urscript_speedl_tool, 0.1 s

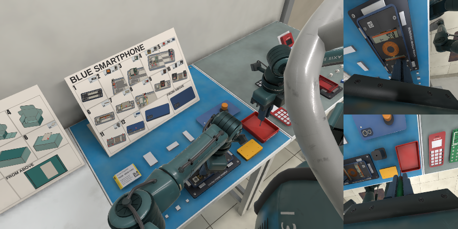R 252 598 514, 0 100 0, 81 0 59, 12. L 51 681 374, -25 97 -2, 11 0 -99, 4. Base. Camera 1525, -5 75 66, 100 7 0

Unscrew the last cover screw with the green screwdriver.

speedl(in_tool([0.000, 0.000, 0.000, 0.00, 0.00, 0.00]), a=5) # right
rq_move(255) # right
speedl(in_tool([-0.024, -0.002, -0.019, 0.07, 0.53, -0.22]), a=5) # left
rq_move(241) # left
set_base([0.000, 0.000, 0.00])
